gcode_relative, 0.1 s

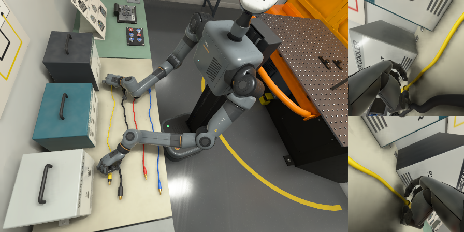R 569 -301 827, -3 -58 -81, 84 -46 29, 11, tips 16 27 107, 26 66 109, 6 44 75, -13 40 66. L 708 253 831, 24 53 -81, -96 0 -29, 12, tips 14 -27 107, 26 -66 109, 6 -44 75, -13 -40 67. Base. Camera 619 465 1719, -34 -39 -86, -90 39 18

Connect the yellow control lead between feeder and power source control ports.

T1 G91 G1 X0.0 Y0.0 Z0.0 A0.0 B0.0 C0.0 S5.3
T1 M100 (index) -1.1 -1.0 0.1
T2 G91 G1 X0.0 Y0.0 Z0.0 A0.0 B0.0 C0.0 S6.1
T2 M100 (index) -0.1 1.0 -0.9
